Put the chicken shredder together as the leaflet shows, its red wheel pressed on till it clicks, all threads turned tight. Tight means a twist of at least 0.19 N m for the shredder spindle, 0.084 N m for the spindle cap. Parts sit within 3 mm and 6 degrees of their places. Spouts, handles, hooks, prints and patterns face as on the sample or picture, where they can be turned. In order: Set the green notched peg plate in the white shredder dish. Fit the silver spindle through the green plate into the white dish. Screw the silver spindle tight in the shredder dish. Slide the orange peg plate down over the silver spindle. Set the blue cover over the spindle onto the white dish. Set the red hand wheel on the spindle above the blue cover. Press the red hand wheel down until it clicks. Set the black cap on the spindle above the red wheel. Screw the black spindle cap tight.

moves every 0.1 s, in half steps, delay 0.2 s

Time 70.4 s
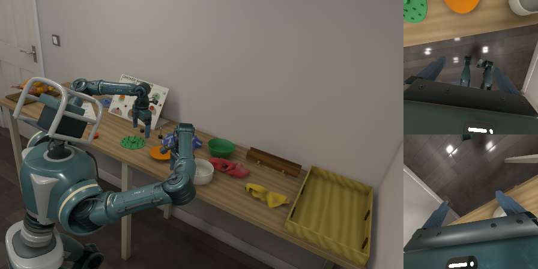C528 R494693506500600500438500579110e494650431 L442682574500600500561500421110e368640586

hold
R500496500 L500494500
R500482500e500482500 L500482500e500482500
R500466500e500464500 L500466500e500464500
R500452500e500454500 L500454500e500454500
R500446500e498454502 L500446500e500454498
R500450500e498456500 L500450500e500456498
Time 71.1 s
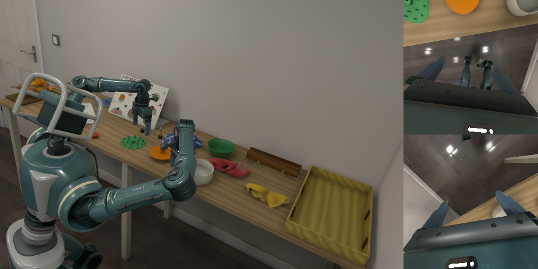C528 R494688506500600501438500579110e494646431 L442677574500600500561500421110e368636586

R500458500e500458500 L500456500e500458500
R500458500e500458500 L500458500e500458500
R500460500e500458500 L500460500e500458500
R500462500e500460500 L500462500e500460502
R500472500e502464498 L500472500e500464504
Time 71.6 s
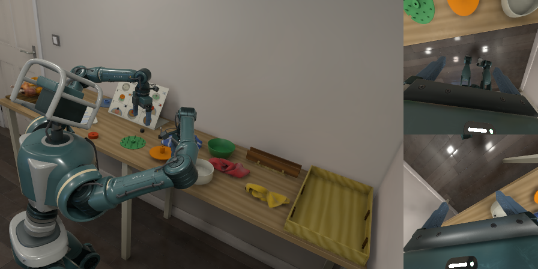C528 R494675506500600500438500579110e494635432 L442664574500600500561500421110e368625586

Re502478498 Le498478504
hold
hold
L500498500
hold
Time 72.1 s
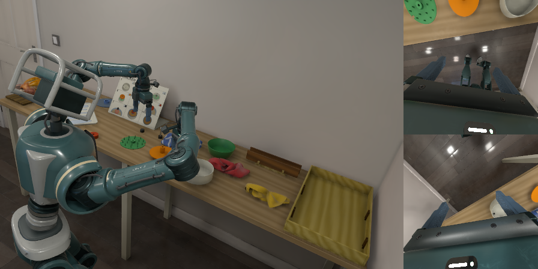C528 R494671506500600500438500579110e494628431 L442660574500600500561500421110e368617587

hold
B500501500
B501504500
B503507501
B504509502
B505512502
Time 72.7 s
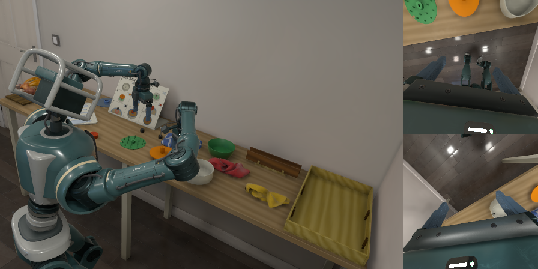C528 R494671506500600501438499579110e494628432 L442660574500600500561500421110e368618587

B505515502
B506517502
B507519502
B508522503
B509525503
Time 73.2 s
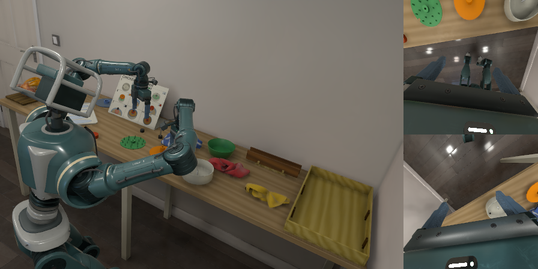C528 R491671514500600501438500578110e492628440 L439660582500600500562500421110e365617594

B510527504
B511529504
B511530504
B512532504
B512534504
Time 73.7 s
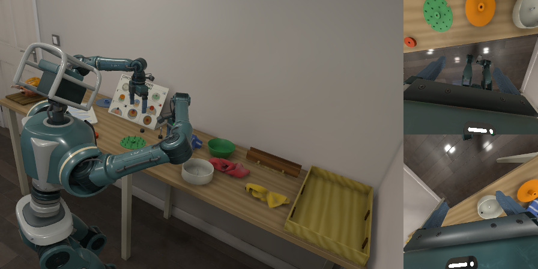C528 R486671529500600501437500578110e488628455 L433660596500600500563500422110e359617607

B513535505
B513536505
B514538505
B514539505
B515540505
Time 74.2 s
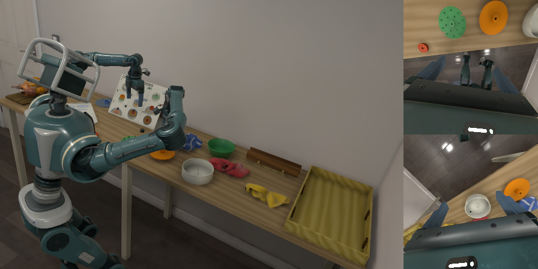C528 R479671549500600500436500576110e482628475 L425660615500600500564500423110e351618625

B515540505
B515541505
B515541506
B515541506
B515541505
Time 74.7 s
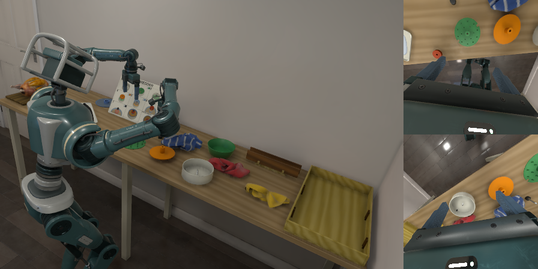C528 R471671572500600500434500575110e475628498 L416660638500600500565500424110e341618646

B515541505
B515541505
B514540506
B514538505
B514537505
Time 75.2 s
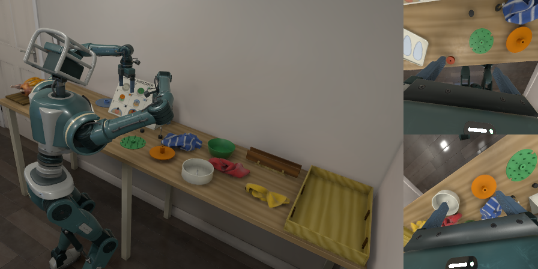C528 R462671596500600500433500574110e468628522 L405660660500600500567500426110e331617667

B514536505
B513536505
B512534504
B512532504
B511530504
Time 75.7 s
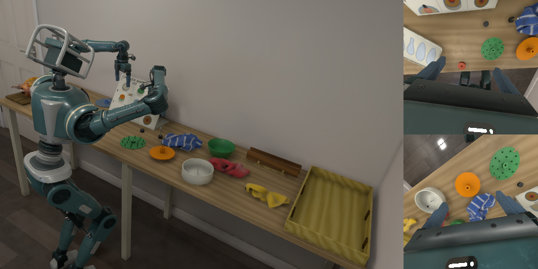C528 R453671618500600500431500573110e460628544 L395660681500600500568500427110e320618687

B510528504
B510526504
B509524503
B508522503
B507520502
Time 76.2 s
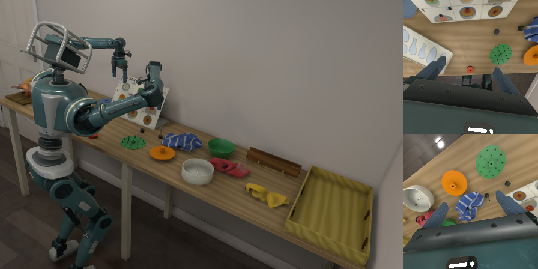C528 R446671635500600500430500572110e454628561 L387660697500600500569500428110e312618702

B506517502
B505514502
B505512502
B504509501
B502506501
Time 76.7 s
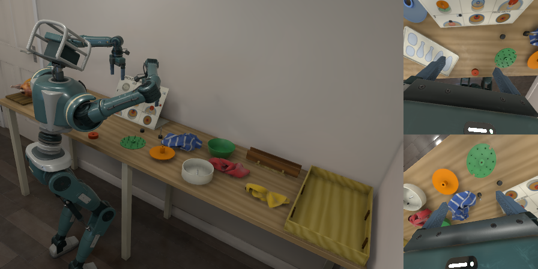C528 R441671646500600500430500571110e450628572 L381660708500600500570499429110e307618711

B501503501
hold
hold
R496510500500502500460
R490522500500506500460
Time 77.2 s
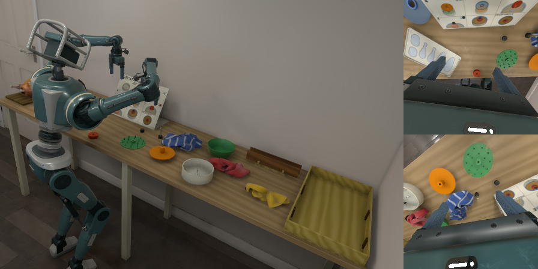C528 R439671649500600500429500571110e449628575 L380660710500600500570500429110e305618714

R480544500500512500460
R470564499500516500460
R462580497500520500460
R460588497500524500462e508520508
R458592497500524500500e506518514
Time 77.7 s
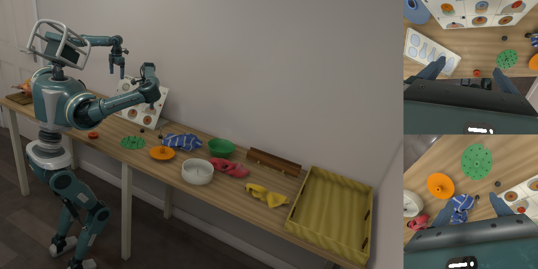C528 R436679649500600500435500576077e450630575 L380660710500600500570500429110e305618714

R456594499500524500500e506522520
R456594499500524500500e505526526
R458594497500524500500e505528528
R464592497500524502500e505530528
R472592497500524502500
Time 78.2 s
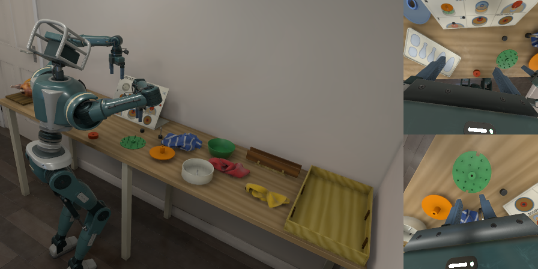C528 R425704648500600500453500588039e452636580 L380660710500600500570500429110e305618714

R484582500500520500500
R494566500502516500500
R498544500502510500500
R500528500500506500500
R500512500
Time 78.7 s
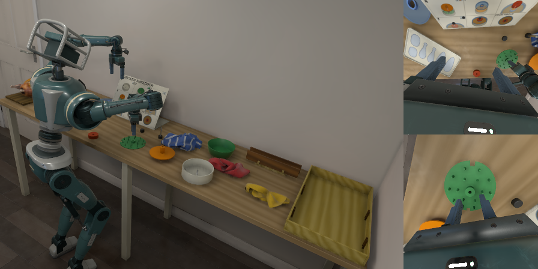C528 R418726648500600500471500596039e453645587 L380660711500600500570500429110e305617714

R500504500500502500500
hold
hold
hold
R500510498
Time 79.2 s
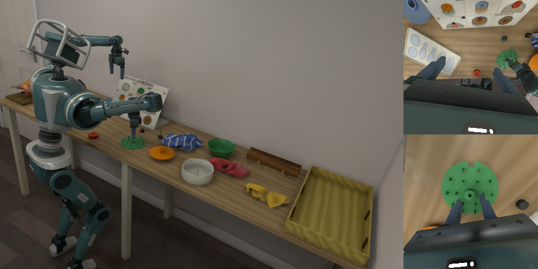C528 R418730648500600500474500597039e453647588 L380660710500600500570500429110e305617714

R500520496
R500532496
R500538498502500500500
R500534498
R500522500
hold
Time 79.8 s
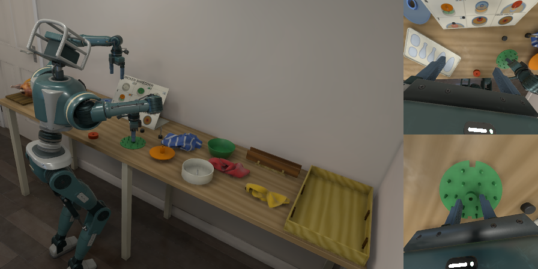C528 R418736647500600500474500597039e453650588 L380660710500600500570500429110e305617714

R500502500
hold
R500500500
hold
hold
R500500500500500500460
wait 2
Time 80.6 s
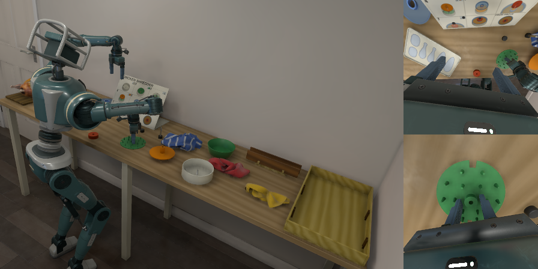C528 R418739647500600501474499597039e454652589 L380660710500600500570500429110e305617714

hold
hold
hold
R500492500
R500480500e498484498
R504458500500502500500e498472490
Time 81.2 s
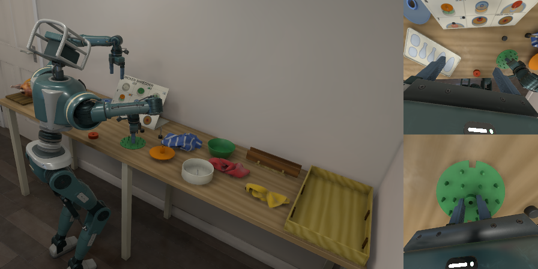C528 R418739647500600501474499597027e454652589 L380660710500600500570500429110e305617714

R508432496500504500500e499458476
R528422489500506500500e501460458
R559430475498506500500
R585454464498506500500
R599480458500506500500
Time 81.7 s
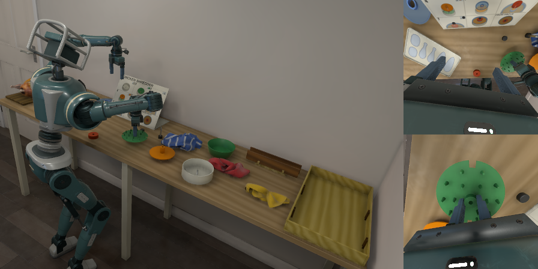C528 R423724646500600501477499597027e453644583 L380660711500600500570500429110e305618714

R603498456500506500500
R605502456500506498500
R603502456498506498500e499512446
R603500456498506500500e497508454
R603500456500506500500e495506460
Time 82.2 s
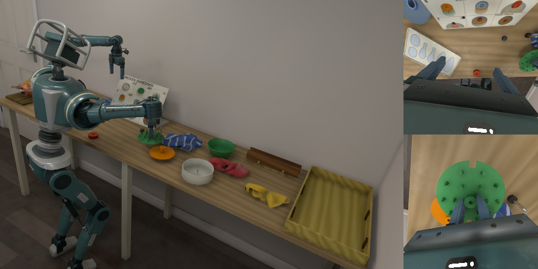C528 R449720635500600501483499598027e455646563 L380660710500600500570500429110e305618714

R603502456500506498500
R603500458500506498500
R603500456500506500500
R601502456500506500500
R603502456
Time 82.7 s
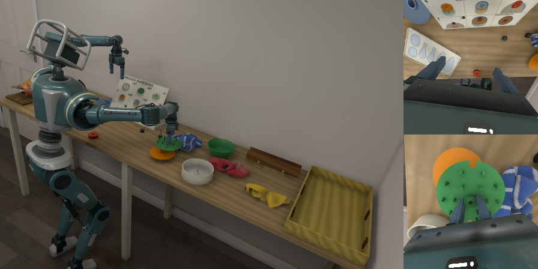C528 R476720623500600501488499599027e454648553 L380660710500600500570500429110e305618714

R595500462498504498500
R581500468498504498500
R561500475500504498500e504500516
R540498483
R522498492
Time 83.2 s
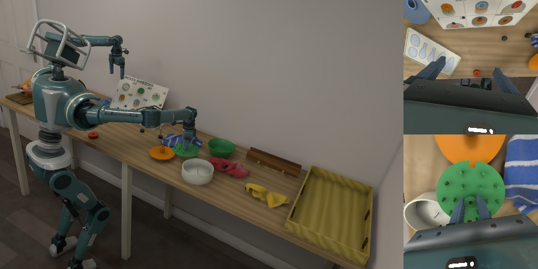C528 R501721613500600500492500600027e455652555 L380660710500600500570500429110e305618714

R508500498
hold
hold
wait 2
R504500490
R508500478
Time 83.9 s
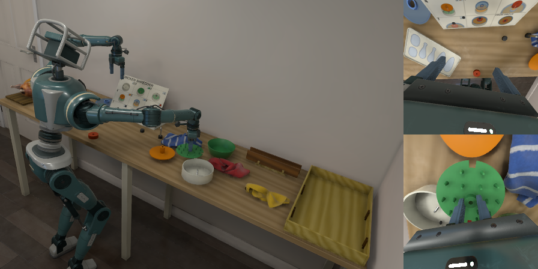C528 R505721611500600501493499600027e455652556 L380660710500600500570500429110e305617714

R515498458
R521498442
R528500425
R530500415
R530500413
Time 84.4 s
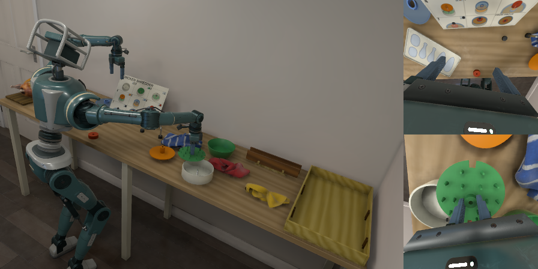C528 R509721602500600501493499600027e454652552 L380660710500600500570500429110e305617714

R530498419
R525502435
R519506450498500500500
R511510472
R504512490
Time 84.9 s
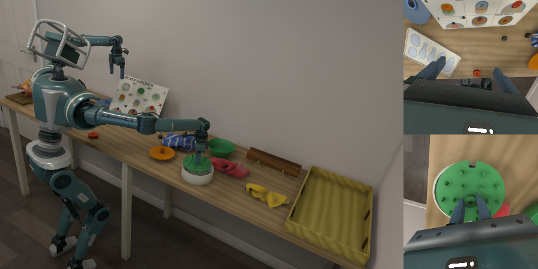C528 R516721581500600501493499600027e452655543 L380660710500600500570500429110e305617714

R500510500
hold
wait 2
R500500500
R500504500
R500508500
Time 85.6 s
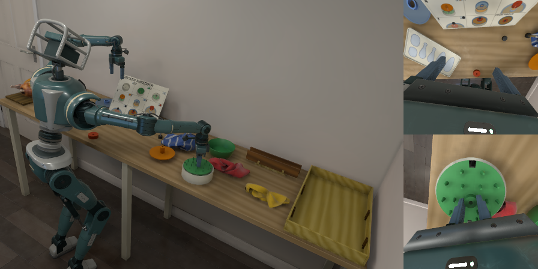C528 R517723579500600500493500600027e452656543 L380660710500600500570500429110e305617714

R500510500
R500510500
R500510500
R500510500
R500510500
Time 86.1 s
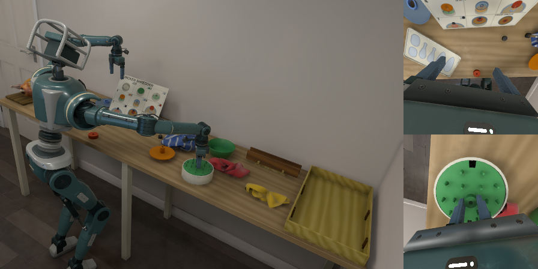C528 R517726579500600500493500600027e452656543 L380660710500600500570500429110e305617714

R500510500
R500510500
R500510500
R500510500
R500512500
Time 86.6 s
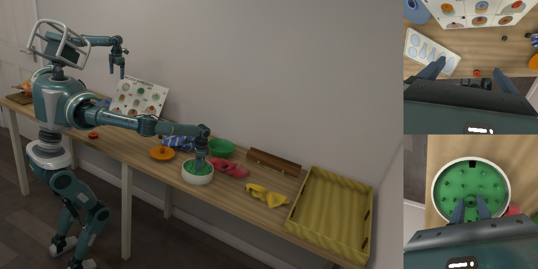C528 R517729579500600500493500600027e452657543 L380660710500600500570500429110e305617714

R500512500
R498512500
R498510500
R498510500e502496506
R498510500
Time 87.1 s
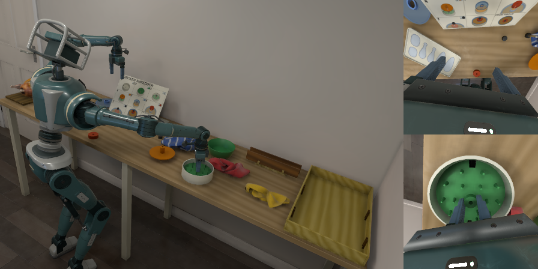C528 R517732579501600500493500600027e453658544 L380660710500600500570500429110e305617714

R498510500
R498512500
R498512500
R498510500
R498508500
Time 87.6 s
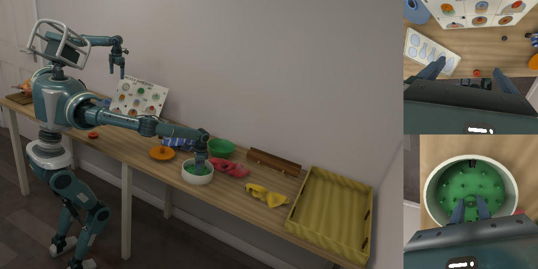C528 R517735579501600500493500600027e453658545 L380660710500600500570500429110e305617714

R498508500
R498506500
hold
hold
R500500500500500500500
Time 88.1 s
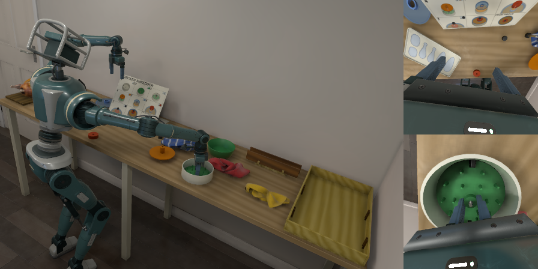C528 R517736579501600501493499600027e453659545 L380660710500600500570500429110e305617714

hold
hold
hold
R500500500500500500512
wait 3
R500496500
R500486500
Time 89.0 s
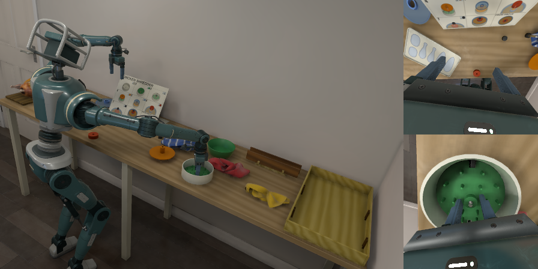C528 R517736579500600501493499600039e453659545 L380660710500600500570500429110e305617714

R500466500
R498438500498504500500
R492422512498506500505
R475428541500506500500
R459448567500506502500
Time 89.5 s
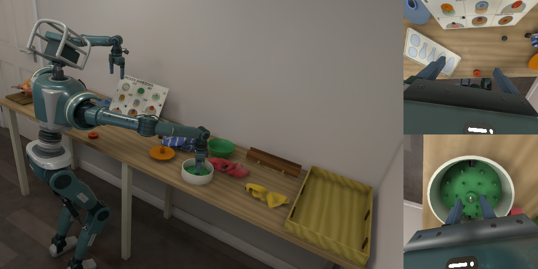C528 R517729579501600500494500600039e452657543 L380660710500600500570500429110e305617714

R446470583500508502500
R440486591500508500500e504484516
R438492595500506500500e507482528
R440492597500506500500e509486536
R440492595500506500500e509488540
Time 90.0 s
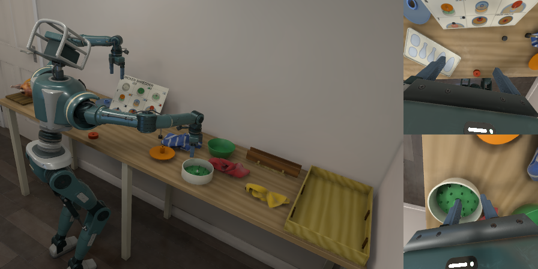C528 R506717596500600500500500600044e452652544 L380660710500600500570500429110e305617714

R438492595502506500500e509484546
R438490595502506502500
R440490595500506502500
R440492595500506500500
R440492595502506500500
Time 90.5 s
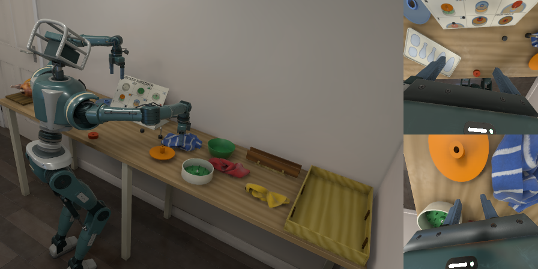C528 R490715621500600500506500600044e454648555 L380660710500600500570500429110e305617714

R438492595502506500500
R438492595500506500500e494484578
R440490595500506500500e490484584
R440490595500506500500e486490586
R440492593500506500500e480492584
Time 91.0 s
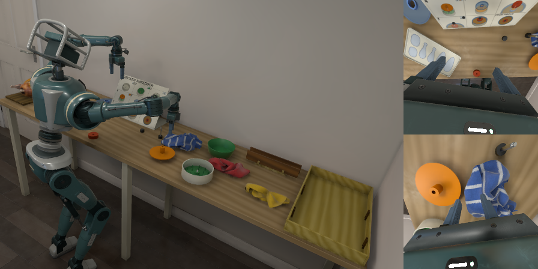C528 R473713646500600500511500599044e455645574 L380660710500600500570500429110e305617714

R444496585502506500500
R454506569502506500500
R469518547
R485524524500502500500
R498522506500502500500
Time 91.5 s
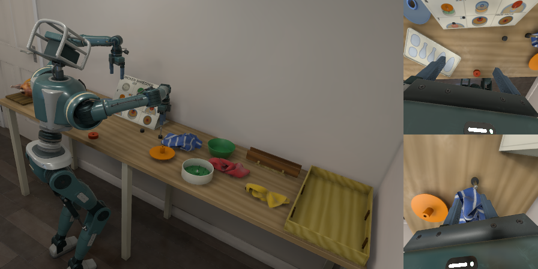C528 R458711669500600500517500599044e450643595 L380660711500600500570500429110e305617714

hold
hold
hold
R500500500
hold
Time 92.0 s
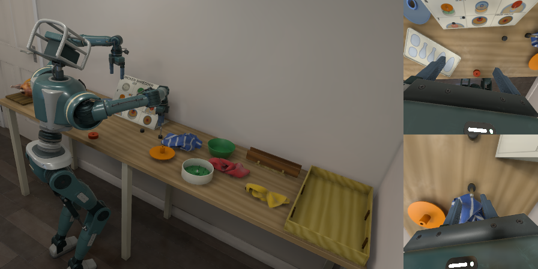C528 R457715672500600500519500598044e449646598 L380660710500600500570500429110e305617714

hold
R502512502
R504528502
R504546502
R502556500
R500560500
R500560500502500500500
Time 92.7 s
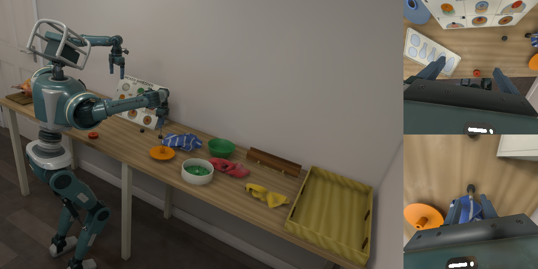C528 R457721672500600500518500598044e449648599 L380660710500600500570500429110e305617714

R500558500
R500552500
R500540500
R500526500
R500512500
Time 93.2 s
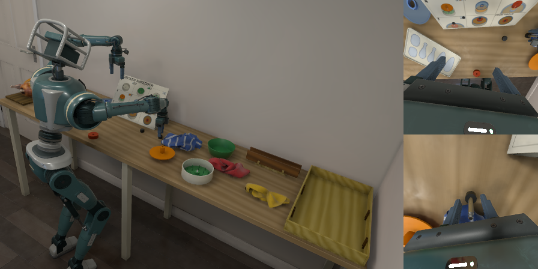C528 R457736672500600501518500598044e450657601 L380660710500600500570500429110e305617714

hold
hold
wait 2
R500500500500500500460
R500500500500500500460
R500500500500500500460
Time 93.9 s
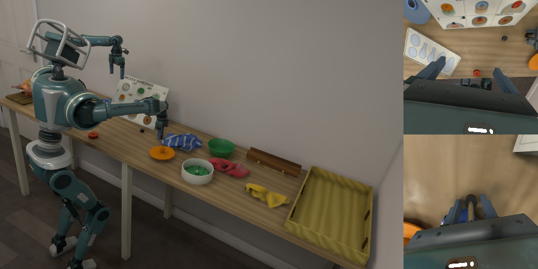C528 R457740672500600501518499598044e449659602 L380660710500600500570500429110e305617714

hold
hold
hold
R500494500
R498482502
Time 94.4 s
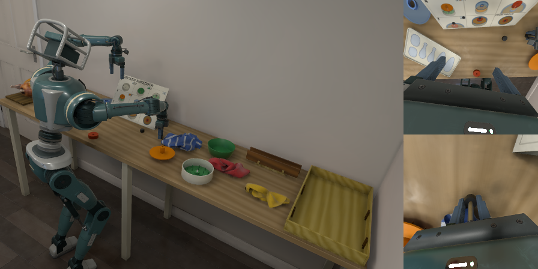C528 R457740672500600501518499598026e449659602 L380660710500600500570500429110e305617714

R498458500500498500500
R498430498500496500500e502458486
R510420478500494500500e509452470
R529430451500492500500e515456446
R546452425500492500500
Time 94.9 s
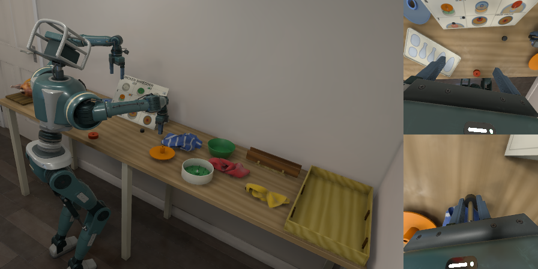C528 R457729672500600501516499599026e450654600 L380660710500600500570500429110e305617714

R556476411498492500500
R560492407498494500500
R560498407500494500500
R560498405500494500500
R560498405498494500500
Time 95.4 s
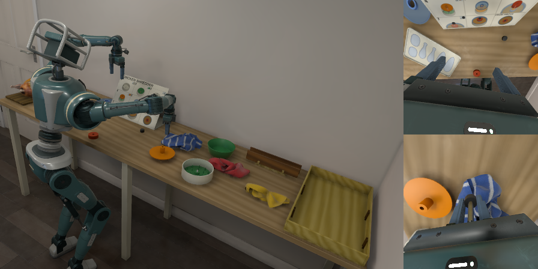C528 R470720651500600501510499600026e455647581 L380660710500600500570500429110e305617714

R560496405498494500500e500502430
R560498407500494500500e495500432
R560498407500494500500
R560498405498494500500
R562496405498494500500
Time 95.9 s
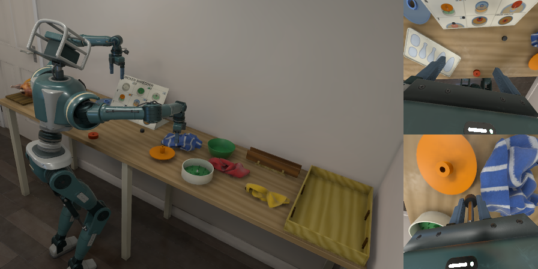C528 R486720626500600501504499600026e455648560 L380660710500600500570500429110e305617714

R560496407500494500500
R560496407500494500500
R560498405498494500500
R560498405498494500500
R560498407500494500500
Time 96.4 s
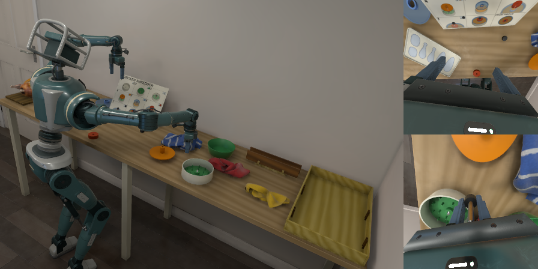C528 R502719601500600501498499600026e453652546 L380660710500600500570500429110e305617714

R554502417500494500500e496504490
R541514435e500502500
R527522461498496498500
R512526482
R504520496
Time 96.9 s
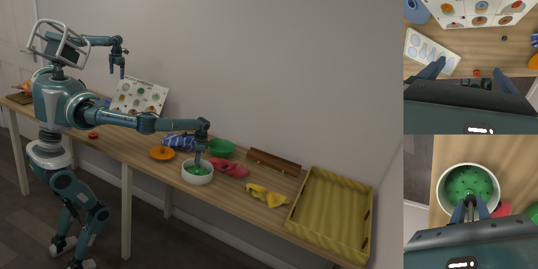C528 R516720580500600500494500600026e452654542 L380660710500600500570500429110e305617714

hold
hold
hold
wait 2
R500506502
R502514502
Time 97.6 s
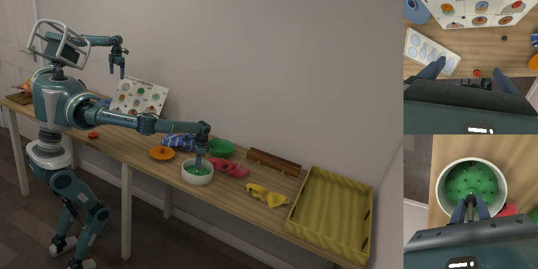C528 R517724579500600500493500600026e452655543 L380660710500600500570500429110e305617714

R502522502
R502524502
R502520502
R502514502502502500500
R500510500500514500500
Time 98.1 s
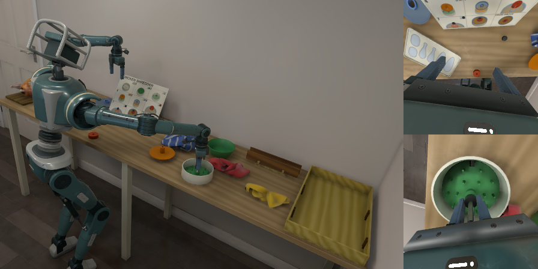C528 R517728579500600500493500600026e453656544 L380660710500600500570500429110e305617714

R500508498500530500500
R500506500500536500500
R500506500500538500500
R500508500500538500500
R498510500500540500500
